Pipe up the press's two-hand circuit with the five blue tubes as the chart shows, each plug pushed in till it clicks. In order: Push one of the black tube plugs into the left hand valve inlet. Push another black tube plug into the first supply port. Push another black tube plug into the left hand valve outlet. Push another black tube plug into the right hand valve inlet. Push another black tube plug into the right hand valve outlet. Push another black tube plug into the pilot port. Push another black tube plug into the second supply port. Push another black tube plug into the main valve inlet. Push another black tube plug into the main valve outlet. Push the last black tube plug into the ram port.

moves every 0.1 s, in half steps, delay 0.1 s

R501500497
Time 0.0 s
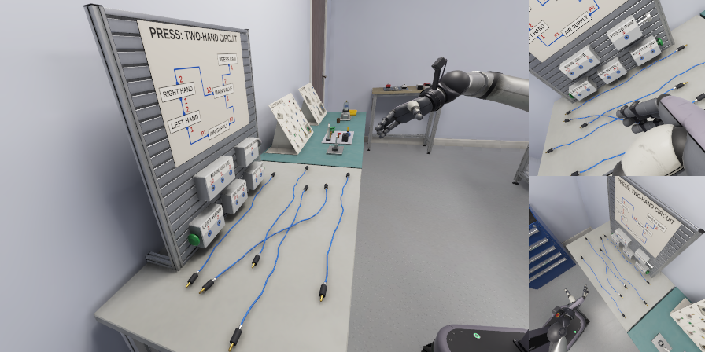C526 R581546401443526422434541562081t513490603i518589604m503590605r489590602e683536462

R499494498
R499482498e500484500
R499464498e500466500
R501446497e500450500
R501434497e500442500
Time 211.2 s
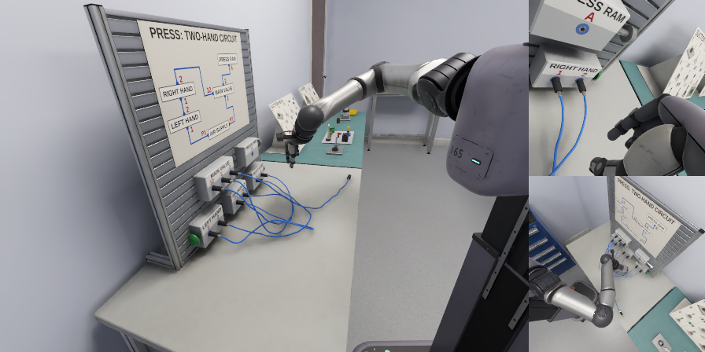C526 R515584439491600501477497597013t513521604i513558605m506537562r492534555e590526450

R601538552539460459500
R605538554546460461500
R605538551548458464500
R607538550548456467500e618496465
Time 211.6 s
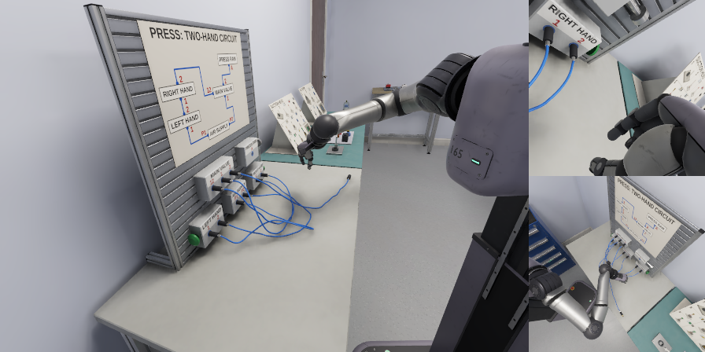C526 R531591448510597520454487588013t513521604i513558605m506537562r492534555e608542446

R613540551540450470500e633478451
R618542552531446472500e637456440
R622544554516446468500e625430440
R621544555501448464500e594400452
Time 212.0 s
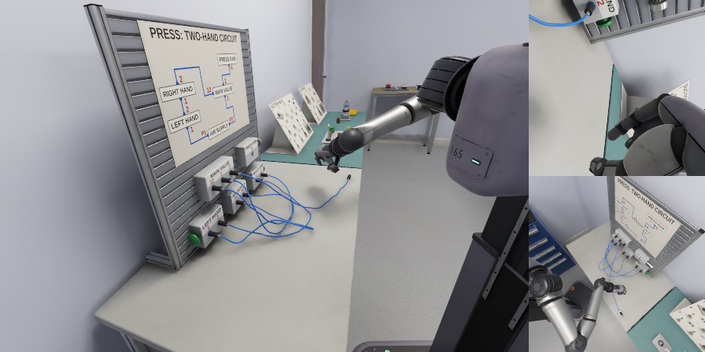C526 R550598457518587546428479567013t513521604i513558605m506537562r492534555e630539438

R607542550494454465500e557396470
R591538542493464470500e527414483
R567534533496474481500
R544530522499484488500
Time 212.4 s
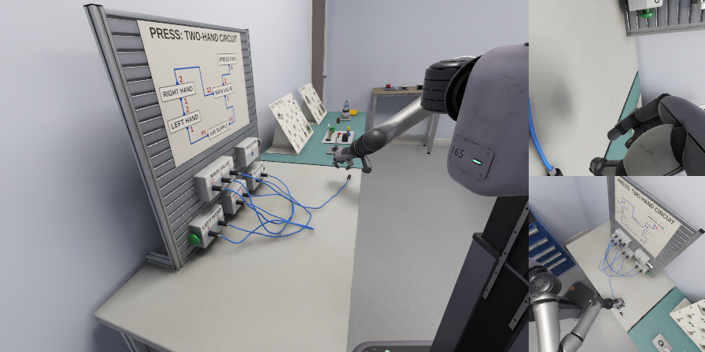C526 R570605466521583551410495544013t513521604i513558605m506537562r492534555e642524432

R522520513
R509510506
hold
hold
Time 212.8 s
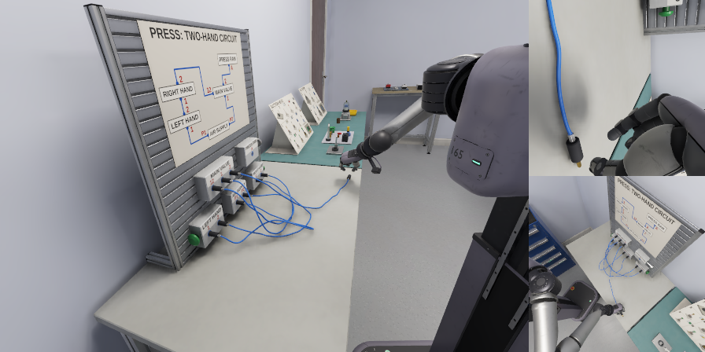C526 R576609469521583552407500537013t513521604i513558605m506537562r492534555e643521431

hold
hold
hold
R494498499
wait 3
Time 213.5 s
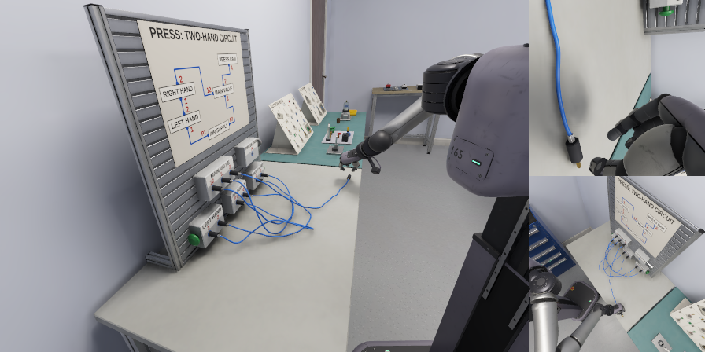C526 R575609470521583552407500537013t513521604i513558605m506537562r492534555e642521431

hold
R498508494500504500500
R497516490500508500500
R500526493500512500500
R502532496500512500500
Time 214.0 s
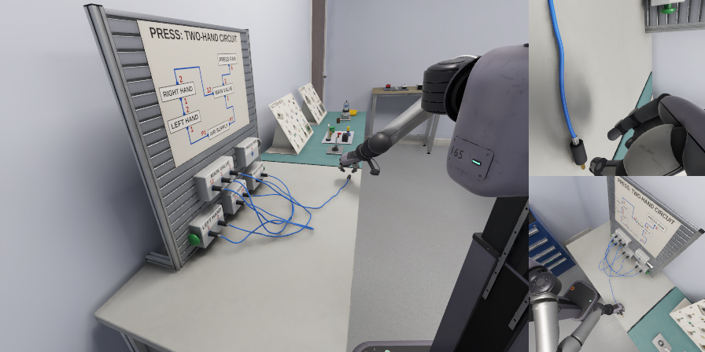C526 R575611469523583552408500540013t513521604i513558605m506537562r492534555e642522432

R506536505500510500500
R508534511
R507528512e497524500
R506518511500502500500e499518498
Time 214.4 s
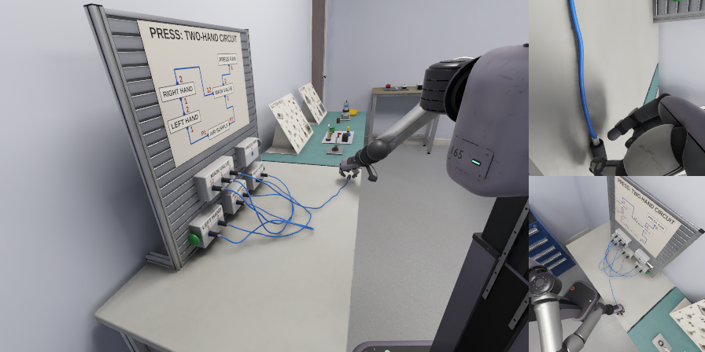C526 R576617470525583550411500545013t513521604i513558605m506537562r492534555e640527433

R504510505
hold
R500502500i500499500
Ri500499500
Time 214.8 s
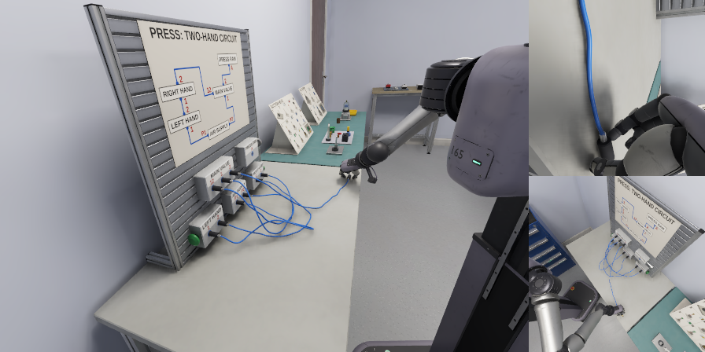C526 R577619471525583550411500545013t512521604i513558605m506537562r492534555e640529433

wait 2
Rt500505500i500495500
R500500500
Ri501494500
R500500500t501504500i501493500
Rt501504500i501493499
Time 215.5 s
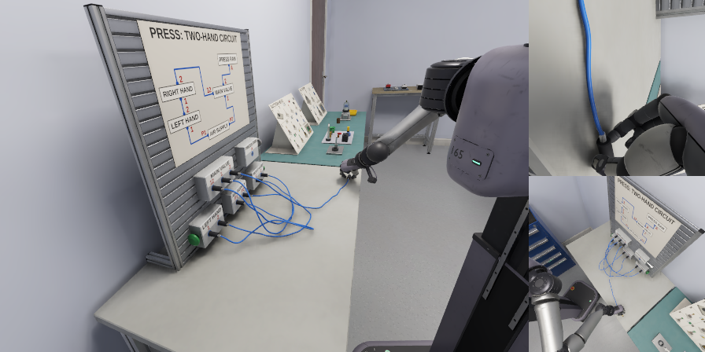C526 R577619471525583550411500545008t512526604i512555606m506537562r492534555e640529433

Rt500504500i501492499
Rt500501500i501495499
Rt501509497i502488496m500500499
Rt502518493i504480492m500500497r500500498
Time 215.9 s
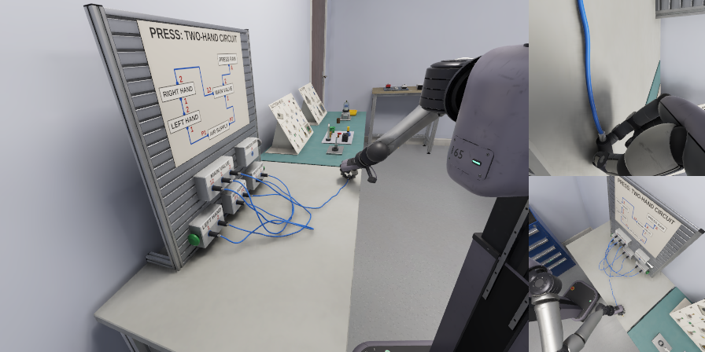C526 R577618471525583550411499545004t512527605i513551606m506537562r492534555e640529433

Rt503525489i505474487
Rm500500497r500500497
Ri502474487m500500497
Rt506523490r500500498
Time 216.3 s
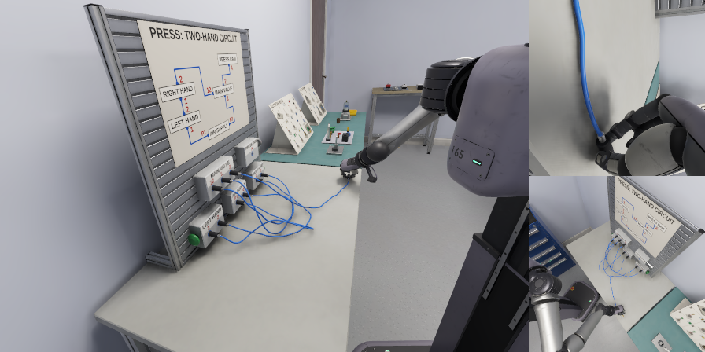C526 R577618471525583550411499545001t511530604i515549606m506537559r492534553e640529433

Ri504475488m500500497r500500498
hold
Rt505524489m500500497r500500498
hold
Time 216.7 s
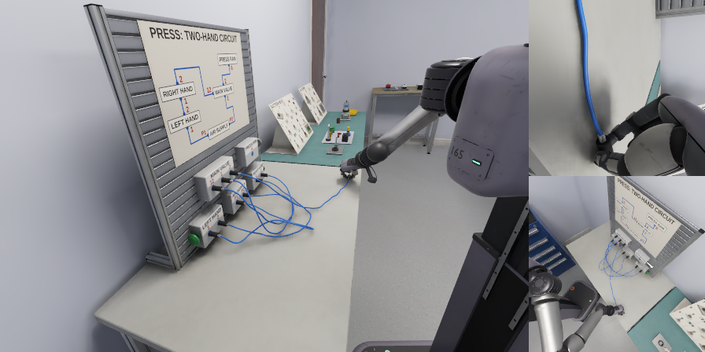C526 R577618471525583550411499545001t512529604i514549606m506537556r492534551e640529433

Rr500501498
Rm500501498
hold
R499500498
R496486498502496499500r500501499
R489470498503492500500
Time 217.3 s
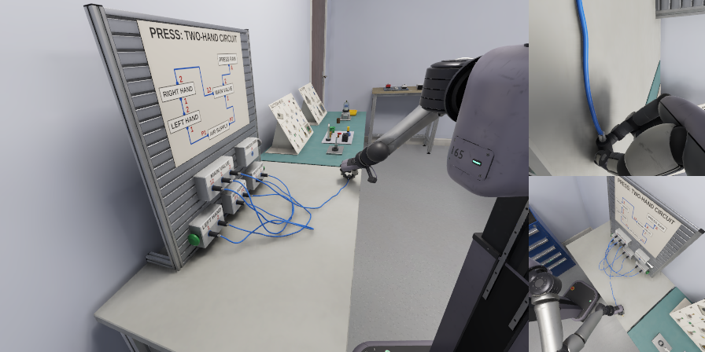C526 R577618471525583550411500545002t512529604i514549606m506538552r492535548e640529433

R471452494505480504500t505520491i504478490
R454440489509468508500t504513495i502485494r500501499
R434436484512454513500t504510497i502488496e513484488
R418438481513444518500t502511497e515494486
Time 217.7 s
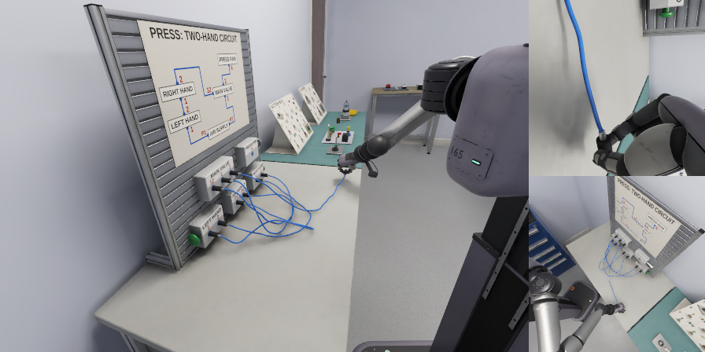C526 R572611471516581556406496533002t514529604i513549606m506538552r492536547e641525432

R406442478513438520500e510508490
R402446476510434520500t500514495i502486495e505510496
R398450474506432515500t500517494i502483493e490508510
R397452472504430509500t501519493i503480492e472506523
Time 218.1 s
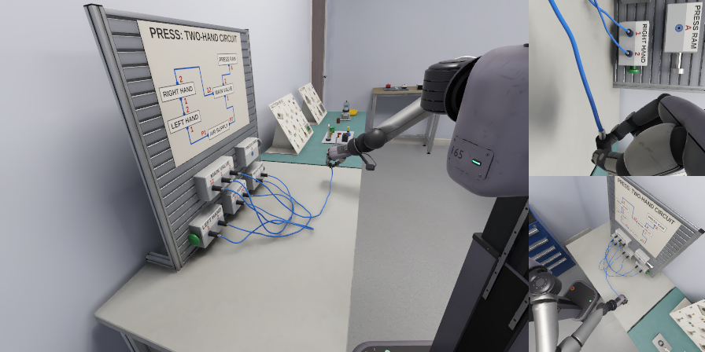C526 R555601468485577562401483497003t515529604i513550606m506538552r492536547e643524431

R394452472502430503500t501517494i503483493
R393452470500432497500t500511496i502488496
R391450467500432490500
R388450463501434484500
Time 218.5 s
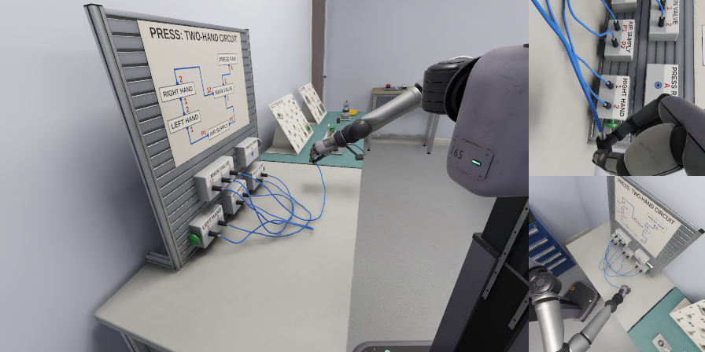C526 R537593463461576551411483458003t514528604i513549606m506538552r492536547e636523436

R385452459504434482500t501513496i502487495
R383452453506436481500t501515495i503484494
R382452448507438482500t501518493i503482492
R382452448508440484500t502520492i504480491
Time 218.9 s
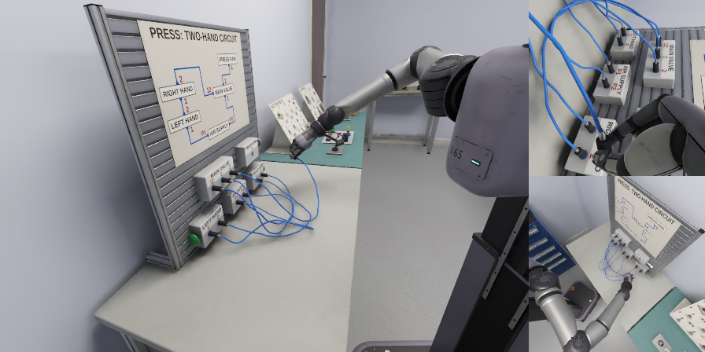C526 R517585456452580536432493427003t514528604i513549606m506538552r492536547e618514446

R392458456506448488500t502523491i504478490
R405468466504458492500t502525489i505476488
R427480479503472498500
R446490491502482499500
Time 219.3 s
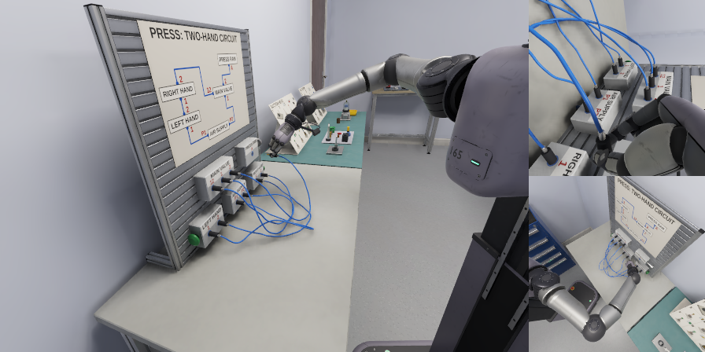C526 R499579449449583524457499410002t514529604i513549606m506538552r492536547e600518450

R470496497
Rt502521491i504479490
Rt501514495i503486495
R499498498t501511496i502488496
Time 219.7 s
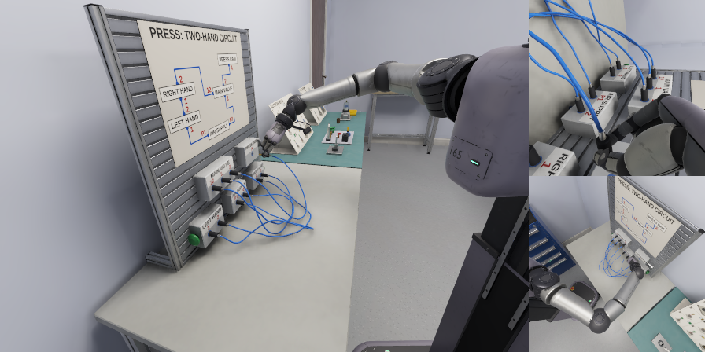C526 R494578449448583521462500408002t514529604i513549606m506538552r492536547e594522450

hold
hold
hold
R491494504499496496500
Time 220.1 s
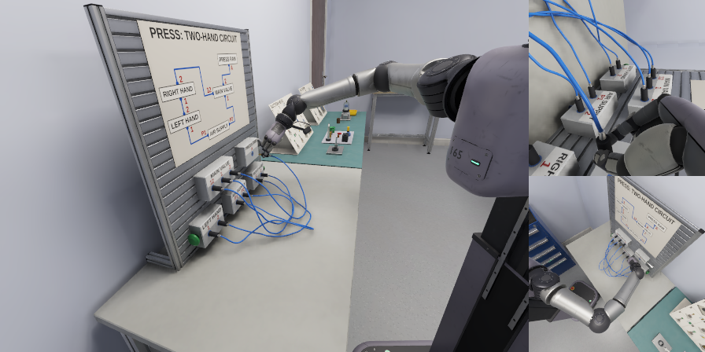C526 R493578449448583521462500408003t514529604i513550606m506538552r492536547e593522450

R482492509497494490500
R476492511497494490500
R473496510
R478498507
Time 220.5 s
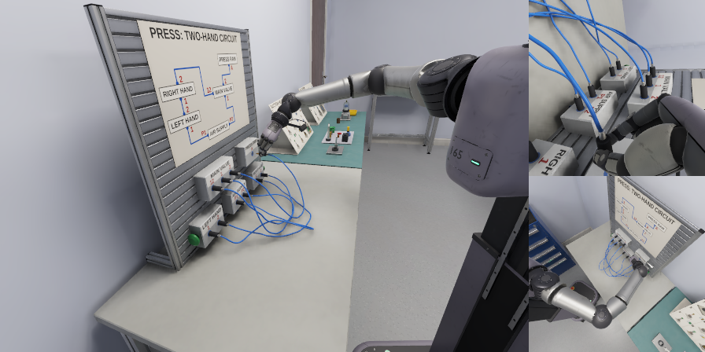C526 R491577451451585519464500407003t514529604i513550606m506538552r492536547e590524450

R484498505
R490498503
R491498502
hold
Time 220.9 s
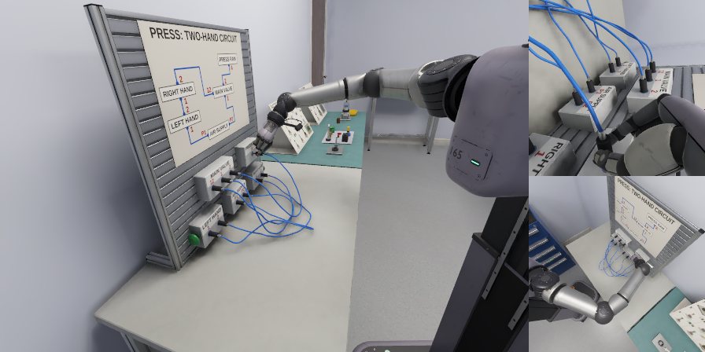C526 R488577452452585519465500406003t514529604i513550606m506538552r492536547e586526450

hold
hold
hold
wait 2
R502498499
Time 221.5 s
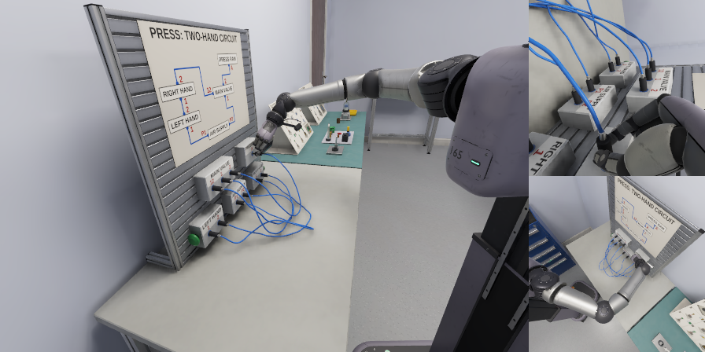C526 R487577452451585519465500406002t513529604i513550606m506538552r492536547e585526450

Rt500511497
hold
R502500499
hold
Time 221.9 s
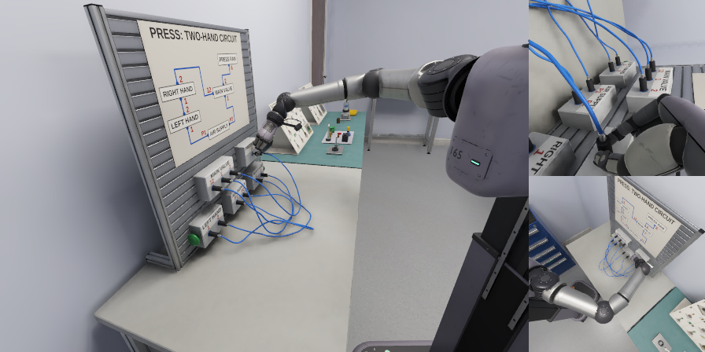C526 R487577452451585519465500406003t512528604i513550606m506538552r492536547e585526450

hold
hold
hold
R496498501t502510497i502489496
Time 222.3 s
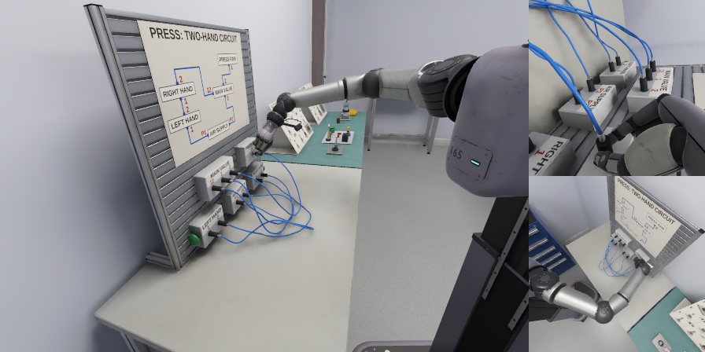C526 R487577452451585519465500406003t512528604i513550606m506538552r492536547e585526450

R494498502t502509497
R490498503i501490497
R490498503i501490497
Rt501511496i502489496
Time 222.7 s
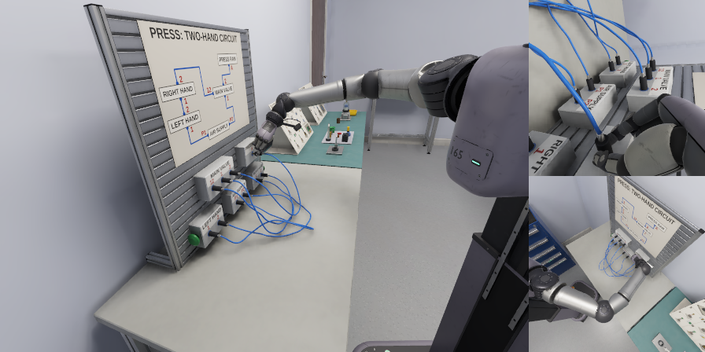C526 R487577452452586518465500406003t513528604i513550606m506538552r492536547e584527449

Rt500512496i502487495
Rt500513496i502485495
Rt500514495i502484494
Rt500516494i503483493
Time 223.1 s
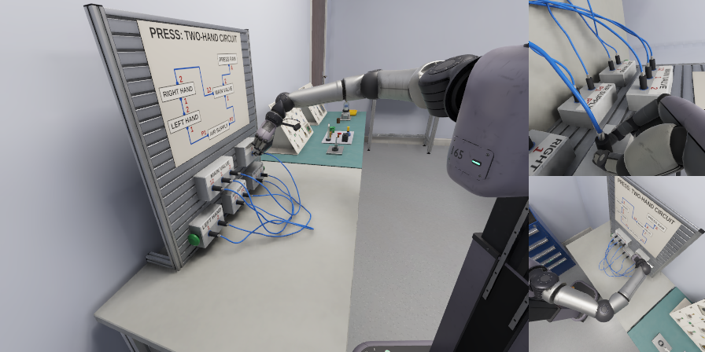C526 R486577453452586518465500406003t514529604i513550606m506538552r492536547e584527449

hold
R494498499
R494496499
R496496501
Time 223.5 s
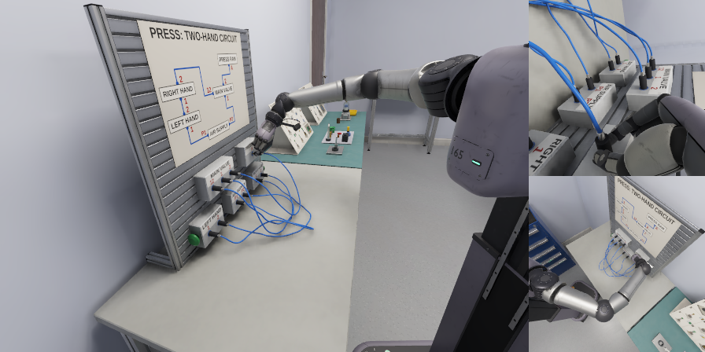C526 R486577453452586518465500406002t514529604i514549606m506538552r492536547e584527449

hold
R495500504
hold
R496502501t500515495
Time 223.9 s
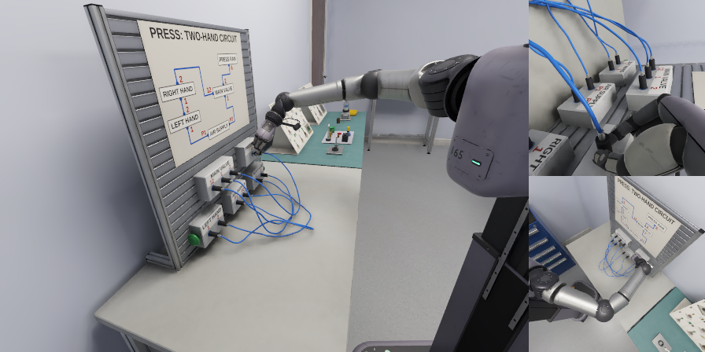C526 R486577453452586518465500406002t514529604i514550606m506538552r492536547e584527449

R493502498
R493500498
R493498498
R494496499
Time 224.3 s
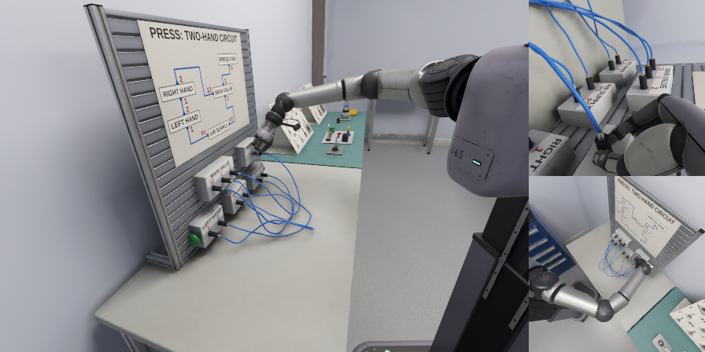C526 R486577452452586518465500406003t514528604i514549606m506538552r492536547e583527449

hold
R494498502
hold
hold
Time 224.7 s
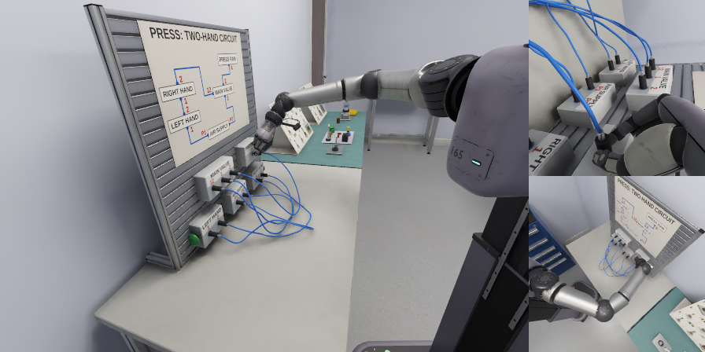C526 R486577453452586518465500406002t514528604i514549606m506538552r492536547e583527449

hold
R494496502
hold
hold
R495498504
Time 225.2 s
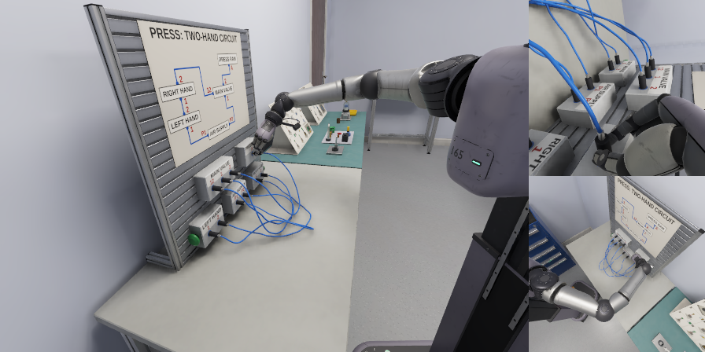C526 R486577453452586518465500406002t514528604i514549606m506538552r492536547e583527449

R497500502
R496502501
R494502499
R493500498
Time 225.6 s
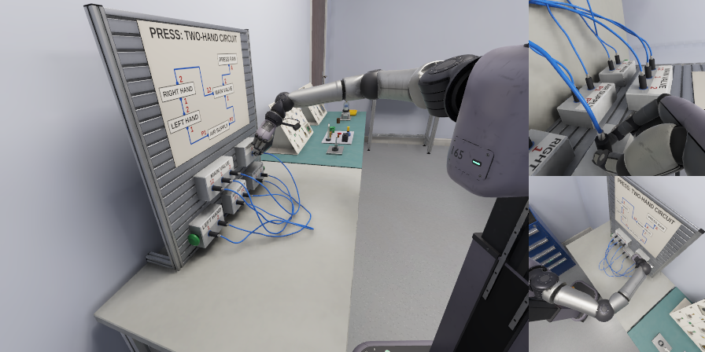C526 R486577453452586518465500406002t514529604i514549606m506538552r492536547e583527449

R493498498
R494496499
hold
Rt499515494i503484494
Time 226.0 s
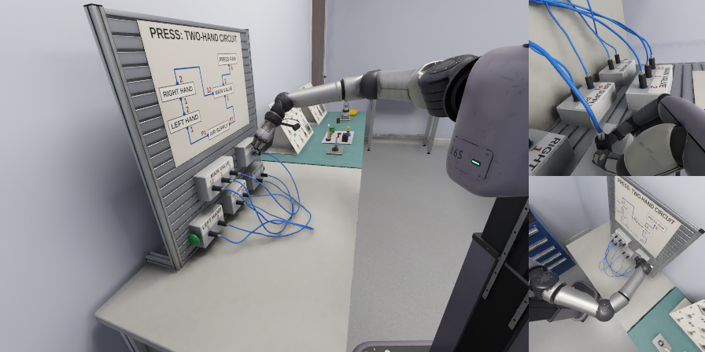C526 R486577453452586519465500406003t514528604i514549606m506538552r492536547e583527449

R497498502
hold
hold
hold
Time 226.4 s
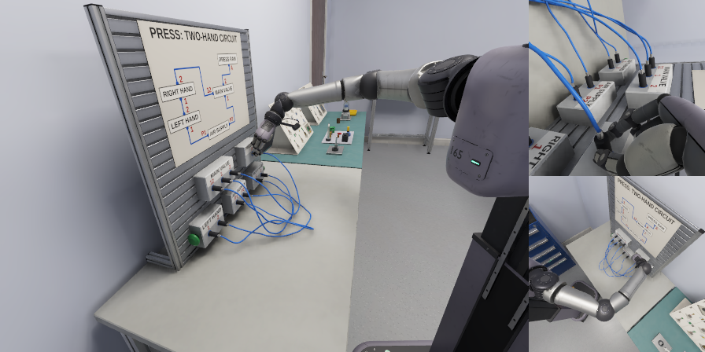C526 R486577453452585519464500407002t514529604i517550606m506538552r492536547e583527449

Rt500511497i499486495
R502498496t500504499i499496499
R511500492t500499500i500501500
R520504487501500502500t500498500i501502500
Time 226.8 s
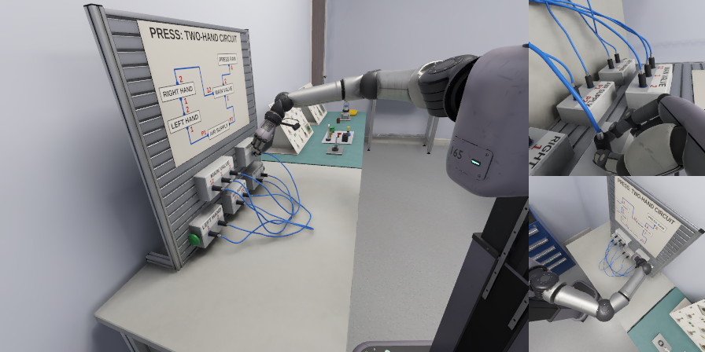C526 R486577453451585519464500407003t514529604i517551606m506538552r492536547e583527449

R531506482501502504500t500497500i501502500
R537504480502502506500
R531504485502502506500
Rt500501500i499502499m500499502r500499502
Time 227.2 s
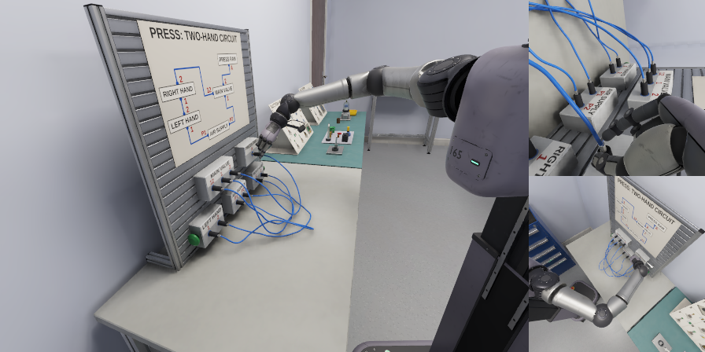C526 R491578450450584520464500407007t513526604i518553607m506538552r492536547e589525450

Rt499500500i498501499m500499505r500499504
Ri497501499r500499504
Rm500500505r500499505
Ri498500500m500500505r500499504
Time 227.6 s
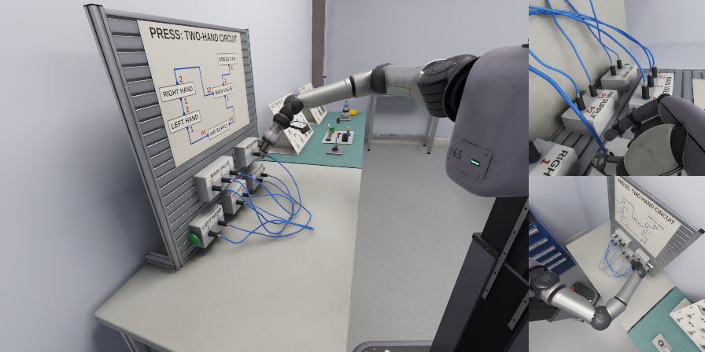C526 R492578450449583520463500407007t513526604i515554605m506537557r492535550e591523450

Rt500503500i498496500m499500505r500499504
hold
Rt500503501i499495500m500500502
Rt500503501i500495500r500500501
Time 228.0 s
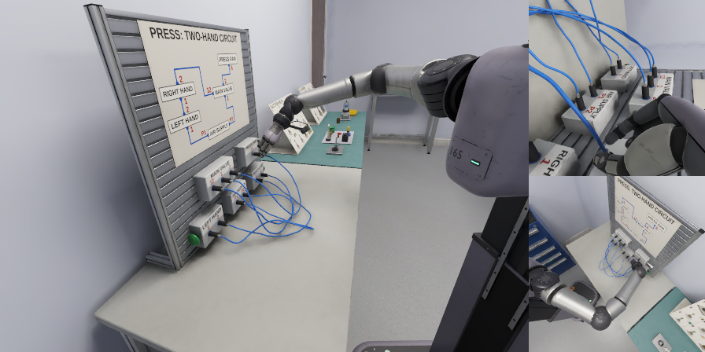C526 R492578450449583520463500407003t513528604i513551606m505537562r492534555e591523450

Rt500504500
Rt500505498i501494498m500500499
R496498498t500502500i500499500m499500500
R490498500t500501500
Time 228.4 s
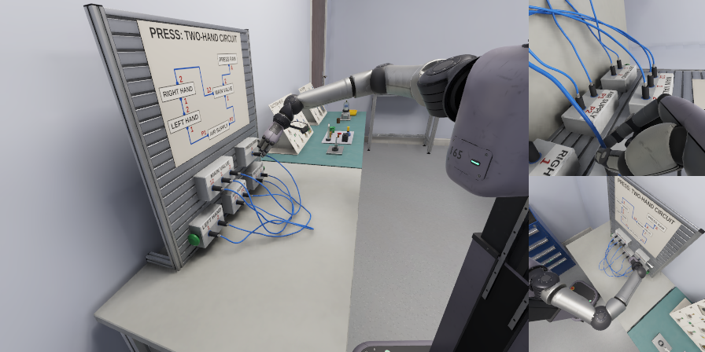C526 R492578450449583520463500407000t513532604i514546605m505537562r492534555e591523450

R484496505i500499500
R479496508t500507497i501492497m500500499r500500499
R476498508t501511496i502488496m501500497r500500497
R474496509t499502499i500498499
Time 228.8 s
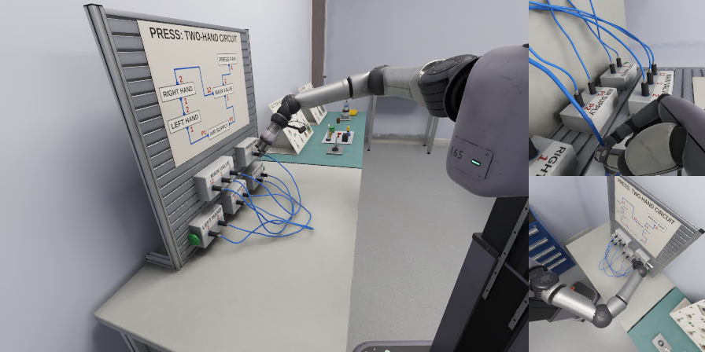C526 R490578451449584520464500407000t514533604i514544605m505536562r492534555e589524450

R473498510t499503499i501498499m500500497
Rt498504499i500497499m500500497r500500498
Rt499506498i501494498r500500498
Rt498509497i501490496m500500497r500500498
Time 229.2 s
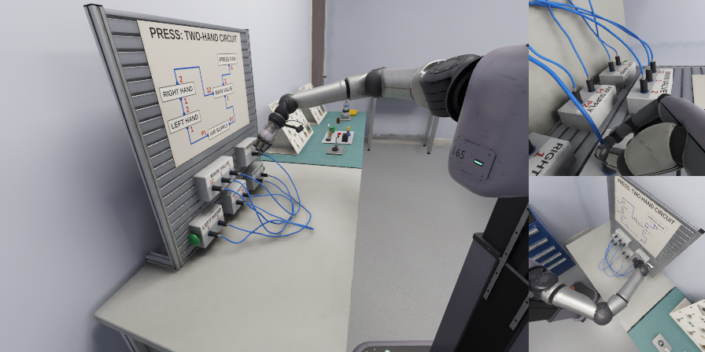C526 R488578451449584520464500407000t515534604i515544605m505537558r492534552e586526450

Rt498510497r500500498
Rt498508498i500492497m500500497r500500498
R488500507t498507498i500493498
R500500500t498500499i500499499m500500501r500500501
R515498496t498488501i499512501r500500504
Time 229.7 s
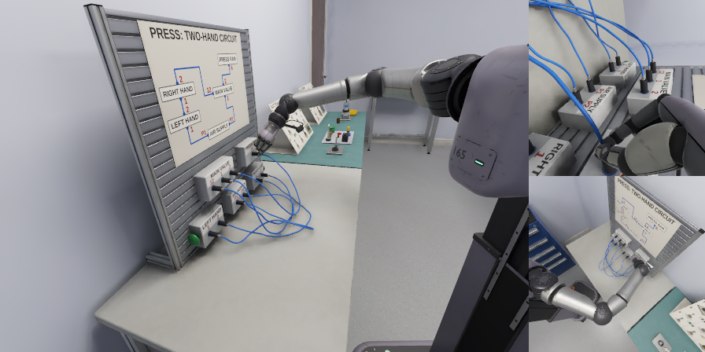C526 R488578451449584520464500407000t515534604i514544605m505537554r492534549e586526450

R538484494t498480500i499520500m500500506r500499505
R565468497t498479500i498522500m500501504r500500505
R596448516t499487500i499514500m500500504e588442497
R621438539i500505500m500500503e600432491
